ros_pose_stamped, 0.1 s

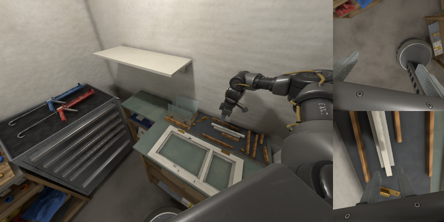R 477 -573 121, 0 1 -100, -64 77 0, 30. L 374 510 359, 0 0 -100, 0 -100 0, 110. Base. Head -21 43. Camera 128 -30 676, 68 -26 -68, -36 -93 0
right_pose: {position: {x: 0.4772, y: -0.5731, z: 0.1207}, orientation: {x: -0.338, y: 0.941, z: 0.002, w: 0.001}}
right_gripper: {position: 0.0300}
left_pose: {position: {x: 0.3738, y: 0.5096, z: 0.3591}, orientation: {x: 1.000, y: 0.000, z: 0.000, w: 0.000}}
left_gripper: {position: 0.1100}
base: {forward: 0.0000, left: 0.0000, turn_left: 0.000}
head: {pan: -0.365, tilt: 0.750}

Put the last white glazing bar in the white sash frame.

right_pose: {position: {x: 0.4773, y: -0.5785, z: 0.1209}, orientation: {x: -0.326, y: 0.945, z: 0.000, w: 0.002}}
left_pose: {position: {x: 0.3736, y: 0.5104, z: 0.3582}, orientation: {x: 1.000, y: 0.000, z: 0.000, w: 0.001}}
base: {forward: -0.0001, left: 0.0000, turn_left: 0.001}
